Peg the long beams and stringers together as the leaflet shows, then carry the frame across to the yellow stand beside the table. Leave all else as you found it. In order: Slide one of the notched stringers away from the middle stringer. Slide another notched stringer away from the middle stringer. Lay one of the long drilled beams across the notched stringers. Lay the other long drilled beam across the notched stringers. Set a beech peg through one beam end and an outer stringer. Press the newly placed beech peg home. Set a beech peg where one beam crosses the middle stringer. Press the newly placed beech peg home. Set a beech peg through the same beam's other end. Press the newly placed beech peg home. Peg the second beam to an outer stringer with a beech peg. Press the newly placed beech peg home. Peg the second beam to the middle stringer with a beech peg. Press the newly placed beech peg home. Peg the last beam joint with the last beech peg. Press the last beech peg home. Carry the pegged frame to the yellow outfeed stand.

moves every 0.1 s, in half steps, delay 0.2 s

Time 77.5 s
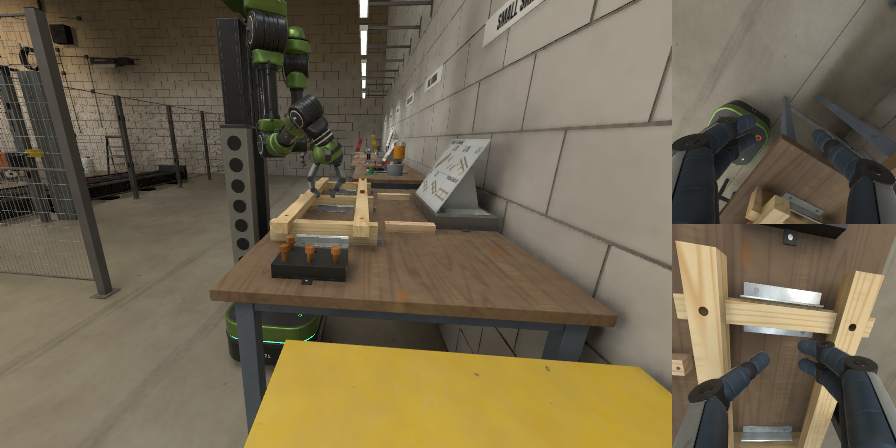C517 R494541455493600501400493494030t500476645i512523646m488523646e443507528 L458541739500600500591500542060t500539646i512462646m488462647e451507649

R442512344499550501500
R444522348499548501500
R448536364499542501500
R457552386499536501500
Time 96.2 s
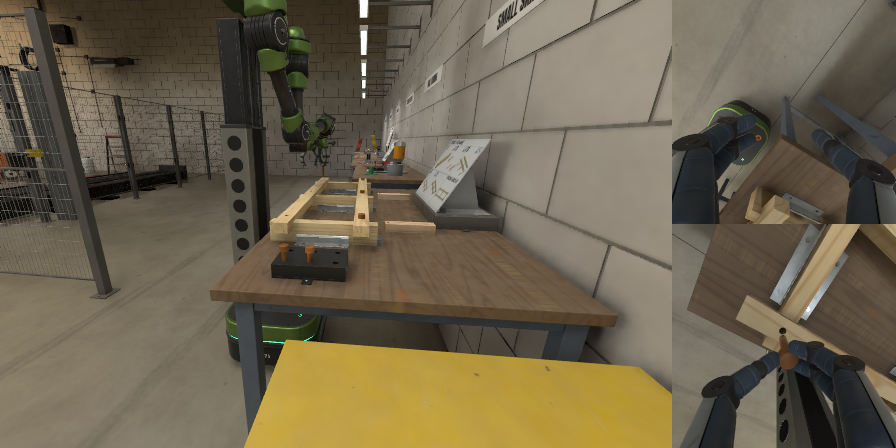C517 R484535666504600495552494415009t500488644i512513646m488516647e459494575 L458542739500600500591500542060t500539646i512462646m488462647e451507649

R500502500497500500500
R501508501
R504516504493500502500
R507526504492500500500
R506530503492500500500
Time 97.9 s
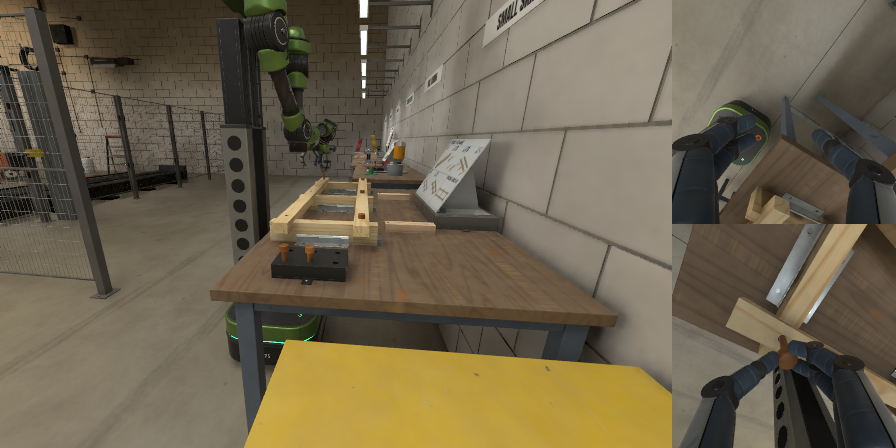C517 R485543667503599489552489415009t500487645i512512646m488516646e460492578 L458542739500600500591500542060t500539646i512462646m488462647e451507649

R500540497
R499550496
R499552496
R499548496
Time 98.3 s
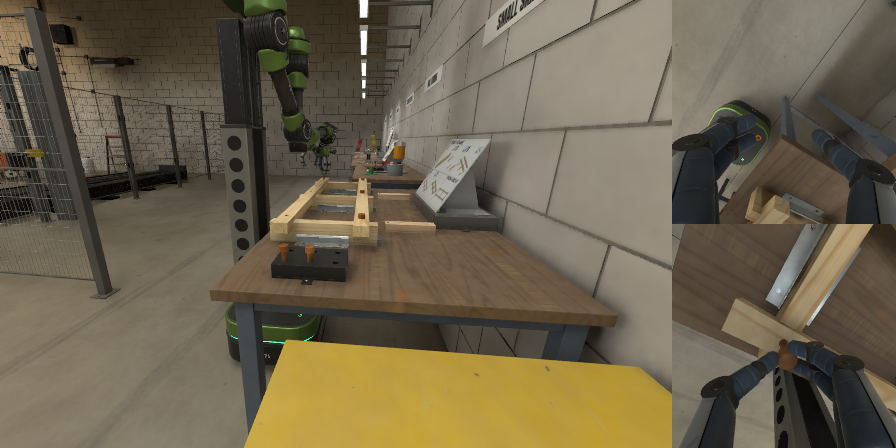C517 R485549667503599489552489415009t500487644i512512645m488515646e460492578 L458542739500600500591500542060t500539646i512462646m488462647e451507649

R497542494
R499528496
hold
hold
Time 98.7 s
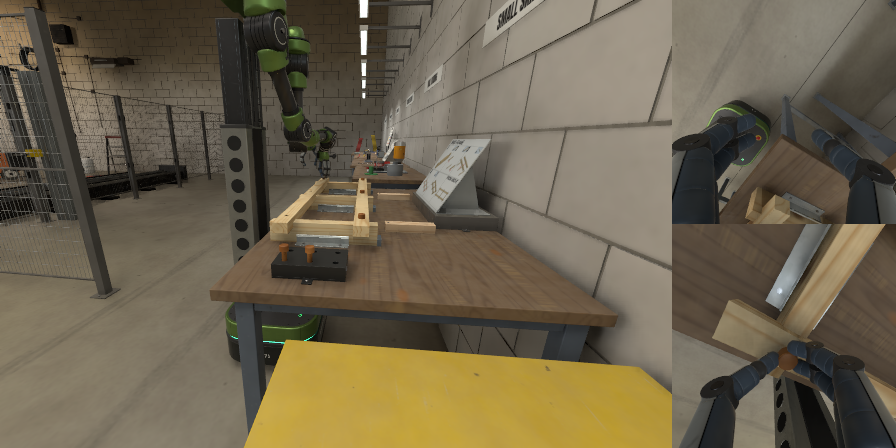C517 R485554668503599489552489415009t500488644i512512645m488516646e460492578 L458542739500600500591500542060t500539646i512462646m488462647e451507649

hold
R499506496t500511496i500491497m500487495
R499502496t500501500i500499500m500499500
R499500496t500499500i500501500m500501500
R499498496t500497500i500502500m500502500
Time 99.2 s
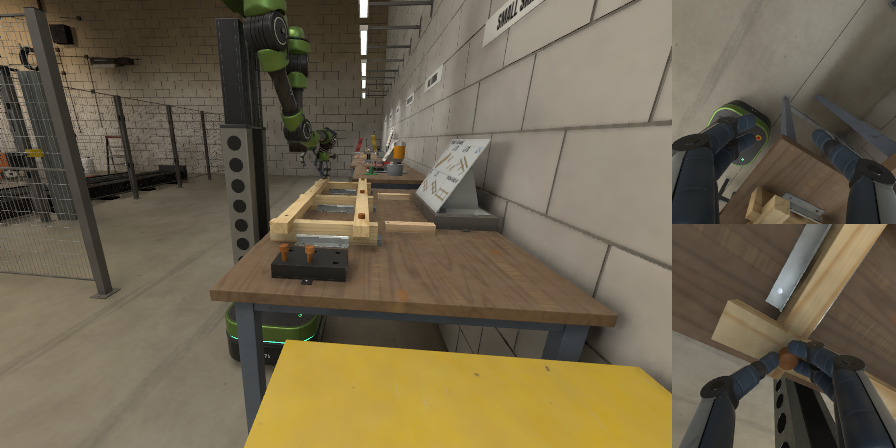C517 R485554668503599489552489415011t500487644i512513646m488517646e460492578 L458542739500600500591500542060t500539646i512462646m488462647e451507649

R499494496t500496500i500503500m500503500
R497488494501498501500t500492500i500507500m500506500
R497476497503498500500t500491501i500508500m500506500
R499464496507500498500t500494501m500502500
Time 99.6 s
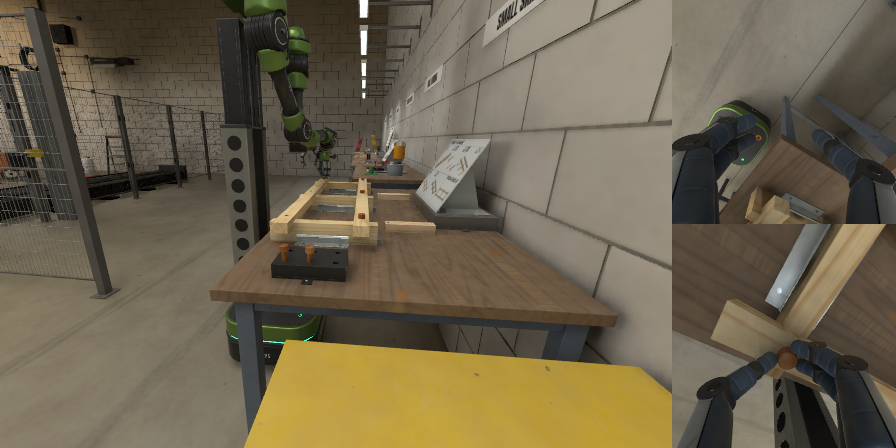C517 R485553667503599489552489415020t500482644i512517646m488521646e460493578 L458542739500600500591500542060t500539646i512462646m488462647e451507649

R504460490507500498500i500503501
R508466480507500498500
R514482471
R515498467
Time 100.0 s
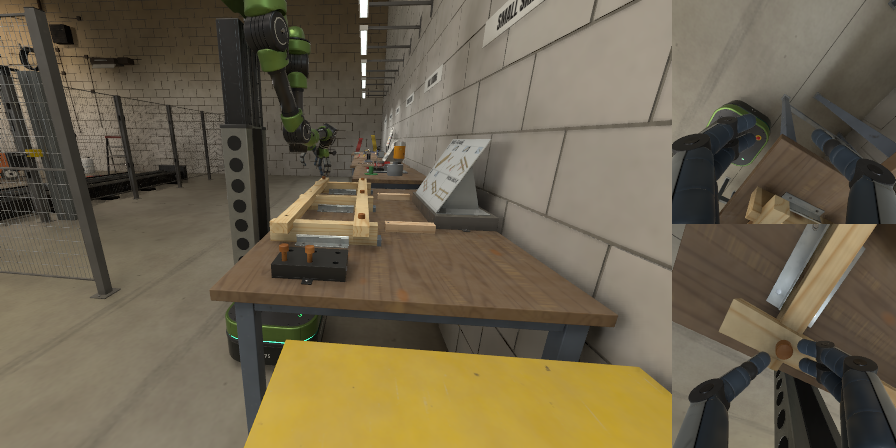C517 R486547666504600493553492415029t500476645i512523647m488523646e460494575 L458542739500600500591500542060t500539646i512462646m488462647e451507649

R511518474
R505530486
R501530496
R500522497
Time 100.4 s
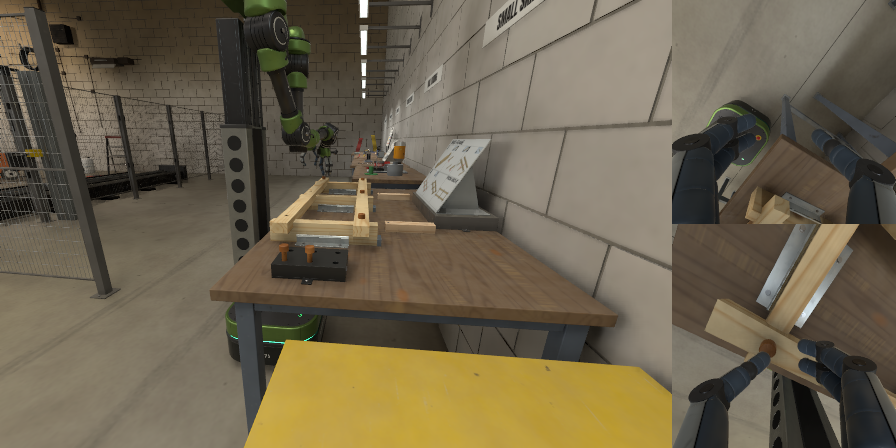C517 R488549662504600494553493415029t500476645i512523647m488523646e459496571 L458542739500600500591500542060t500539646i512462646m488462647e451507649

R500520494t500498501
hold
Rt500497502
Rt500496502
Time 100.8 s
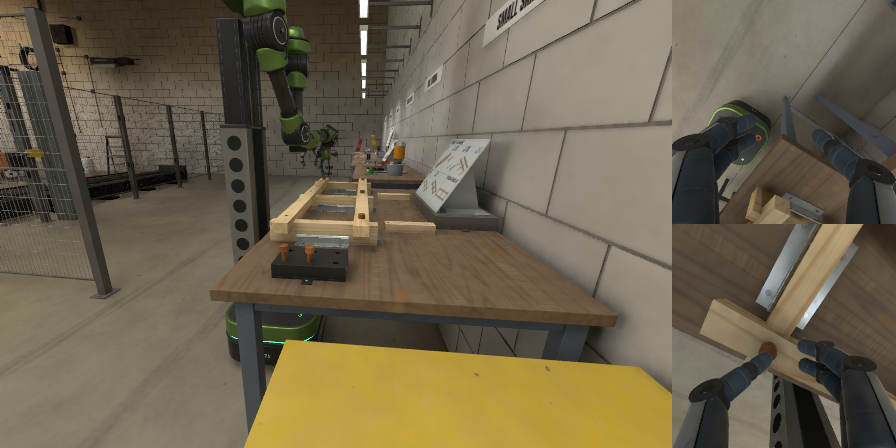C517 R488550662503600495553494415027t500478644i512523647m488523646e460496571 L458542739500600500591500542060t500539646i512462646m488462647e451507649

hold
R500510494t500495502
R500502494
R501488493t500494503
R504466487497504500500
R507446476499508499500
R517444445499516499500t500501499
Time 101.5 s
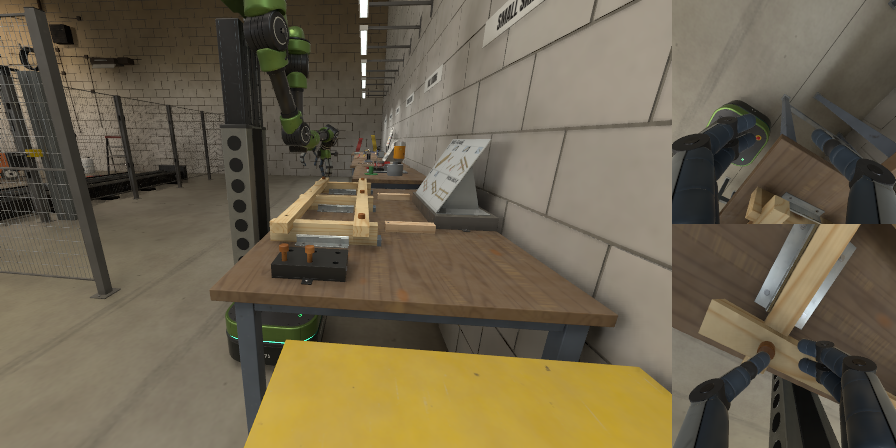C517 R488549661503600494552493415032t500473647i512523647m488523646e460496571 L458542739500600500591500542060t500539646i512462646m488462647e451507649

R528458410499526499500t500503498
R539478379500536500500
R546490361500542500500
R547498348500544500500
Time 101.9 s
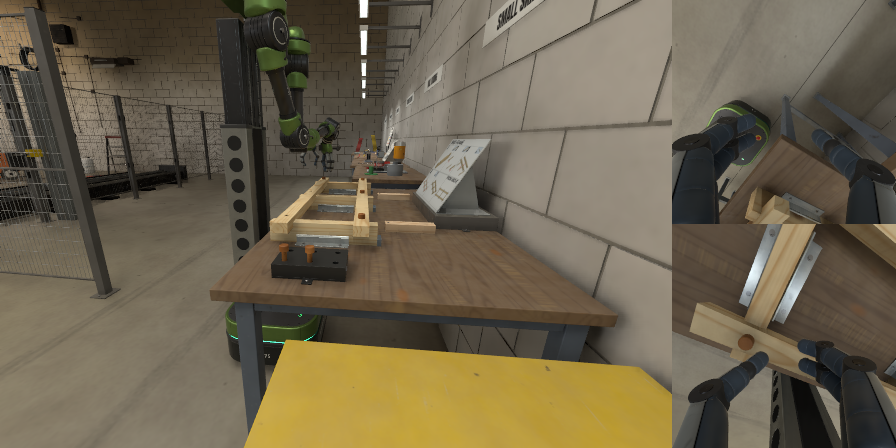C517 R492541649503600494541493409030t500475646i512523647m488523646e458501561 L458542739500600500591500542060t500539646i512462646m488462647e451507649

R544498345499544499500
R541500345497544500500
R540500344497544500500
R537500344497542500500
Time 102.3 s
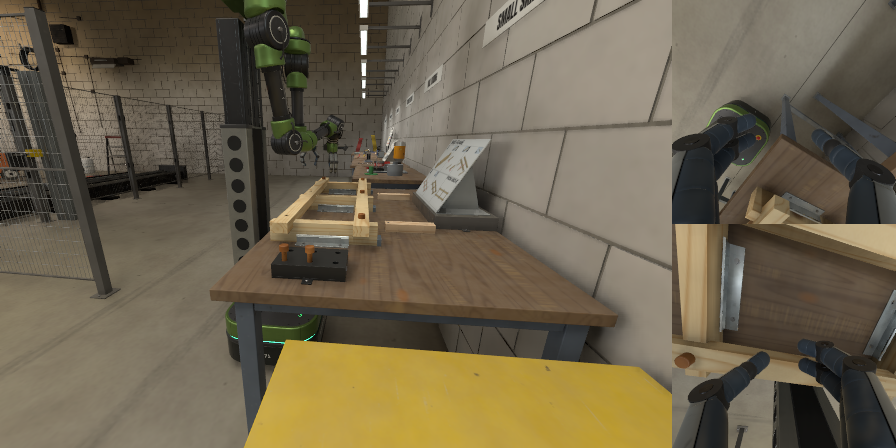C517 R500540623501600493516493401030t500476645i512523647m488523646e451506543 L458542739500600500591500542060t500539646i512462646m488462647e451507649

R534500341499542499500
R531500341499542499500
R530502340499542499500
R526500341499542499500
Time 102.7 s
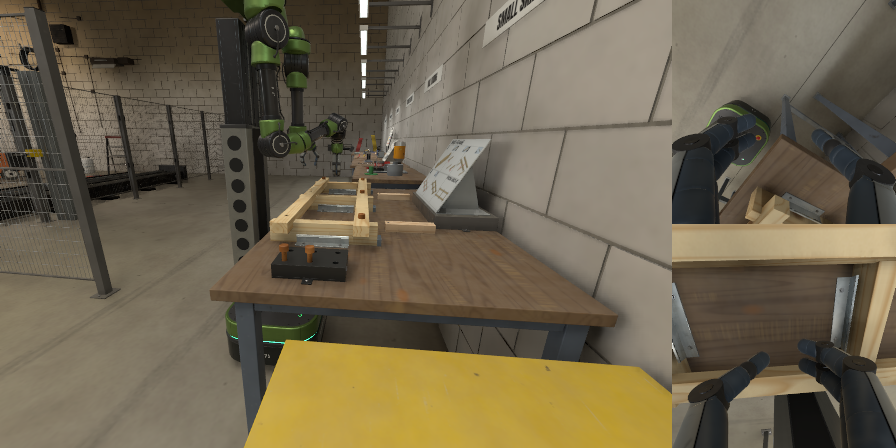C517 R506540596499600493490493401030t500476645i512523647m488523646e440507530 L458542739500600500591500542060t500539646i512462646m488462647e451507649

R524500340497542500500
R521500340497540500500
R520502338497540500500
R516502340499540499500
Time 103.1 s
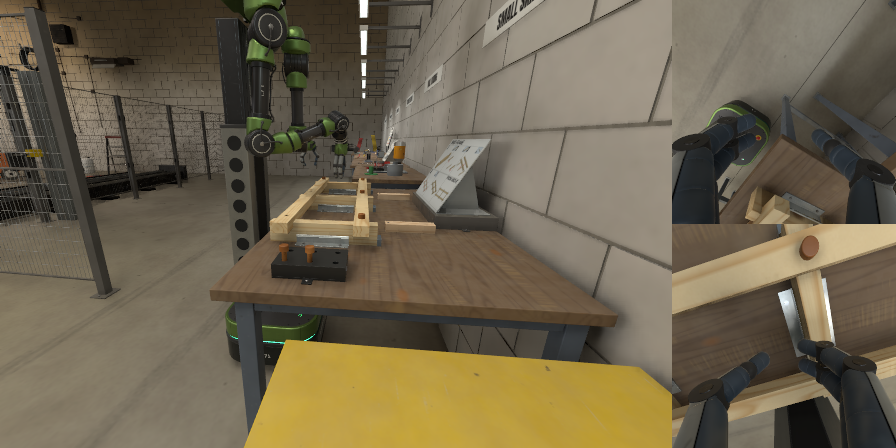C517 R510540569497600494466493406030t500476645i512523647m488523646e428506526 L458542739500600500591500542060t500539646i512462646m488462647e451507649

R514502339499540499500
R510500337497540500500
R508500336497540500500
R504502337497540500500
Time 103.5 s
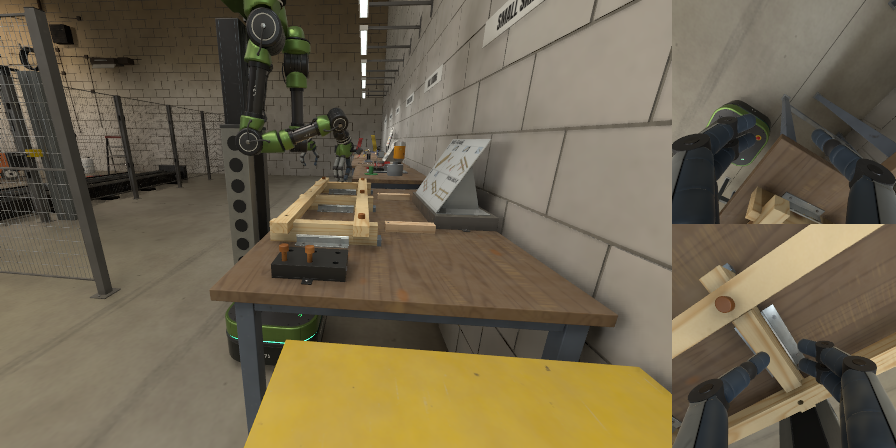C517 R512540541496600495445494417030t500476645i512523647m488523646e421505532 L458542739500600500591500542060t500539646i512462646m488462647e451507649

R503502336497540500500
R500502336497540500500
R497500336497540500500
R494502336497540500500
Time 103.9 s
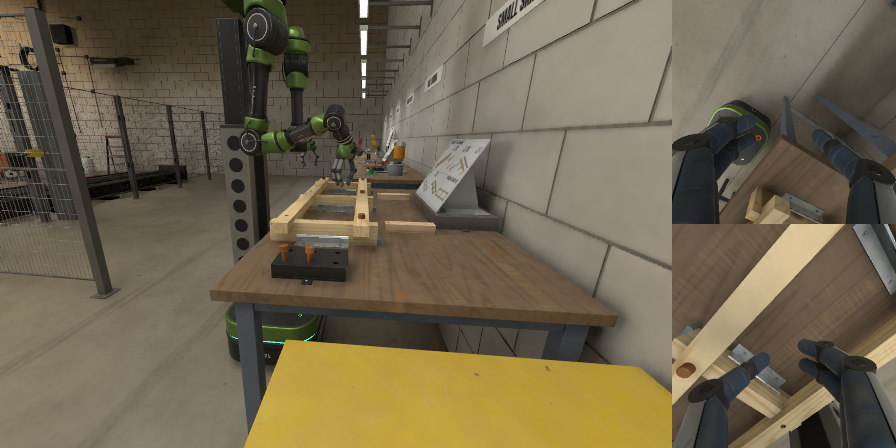C517 R512540514495600497427494432030t500476645i512523647m488523646e426506538 L458542739500600500591500542060t500539646i512462646m488462647e451507649

R491500336497540500500
R489500336497540500500
R486500336497542500500
R483500336497542500500
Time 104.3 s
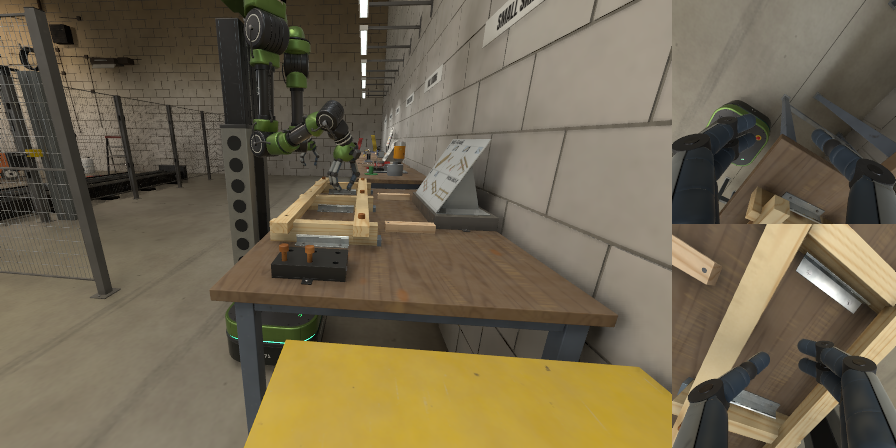C517 R510541487494600498413494452030t500476645i512523647m488523646e437507535 L458542739500600500591500542060t500539646i512462646m488462647e451507649

R480500336496542501500
R477500336497542500500
R475500336499542501500
R470500338499542501500
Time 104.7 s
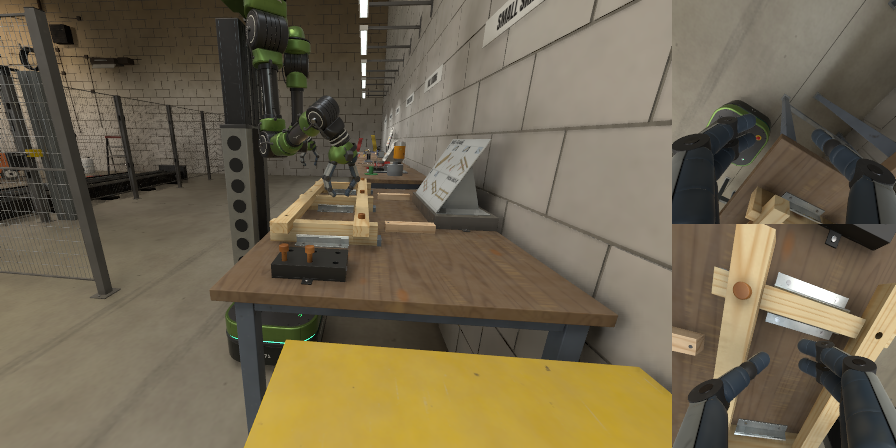C517 R507541459494600499403493475030t500476645i512523647m488523646e447507524 L458541739500600500591500542060t500539646i512462646m488462647e451507649

R467498338497542500500
R465500338497542500500
R463502339497542500500
R460510342497544500500
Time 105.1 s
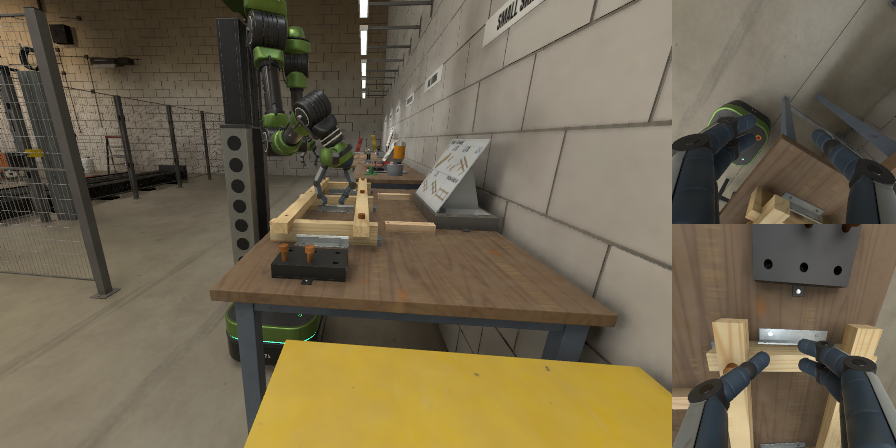C517 R501541432493600501400493500030t500476645i512523647m488523646e452503508 L458541739500600500591500542060t500539646i512462646m488462647e451507649

R459520347497544500500
R459536364497540500500
R465550386497532500500
R476566424497522500500
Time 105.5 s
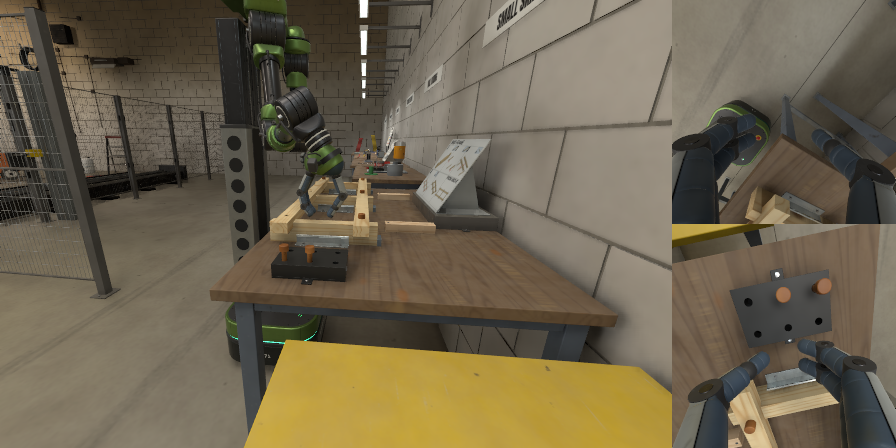C517 R494544406493600502403493525030t500476645i512523647m488523646e454497491 L458541739500600500591500542060t500539646i512462646m488462647e451507649

R487572456497512500500
R494564483497506500500
R497546494
R499524499
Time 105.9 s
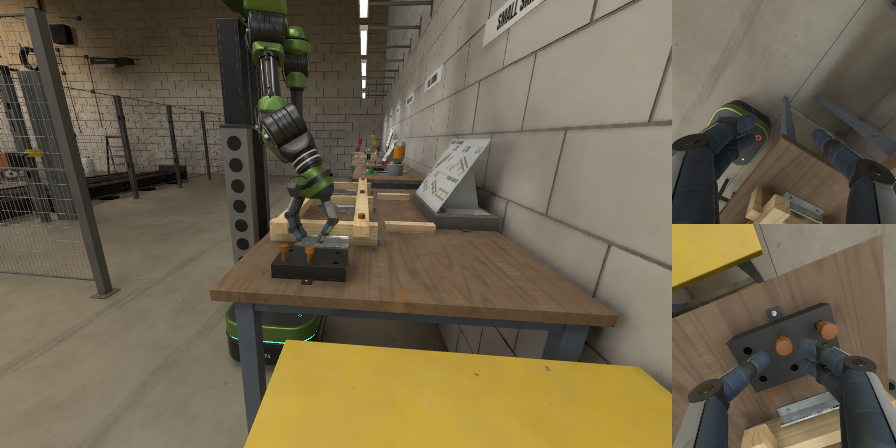C517 R491556396493600503406493535030t500476645i512523647m488523646e455493484 L458541739500600500591500542060t500539646i512462646m488462647e451507649

R500510500
hold
hold
hold
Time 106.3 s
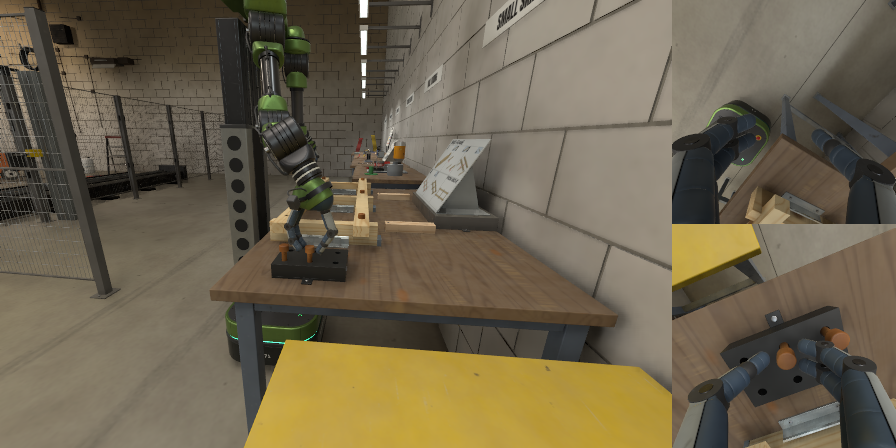C517 R491559396493600502407493535030t500476645i512523647m488523646e455493484 L458541739500600500591500542060t500539646i512462646m488462647e451507649

hold
hold
R499498504
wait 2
R500498503
hold
